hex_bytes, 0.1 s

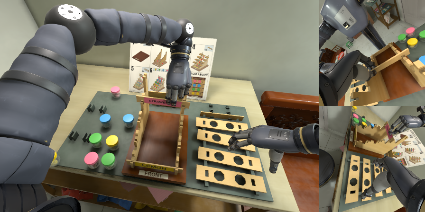R 269 437 211, 0 100 0, -80 0 60, 96, tips 15 -12 123, 21 106 124, 4 106 125, -13 107 122, -28 104 102. L 43 378 392, -1 100 -7, 12 7 99, 0, tips 15 -39 124, 24 -53 125, 6 -54 125, -10 -43 56, -22 -42 51. Base. Head 22 46. Camera 1374, 0 72 69, 100 0 0

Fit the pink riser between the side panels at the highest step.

800800800800800800000800800800800800800800800800800800800800800800800800800800800800FFF800800800800800800800800800800800800800800800800800800800800
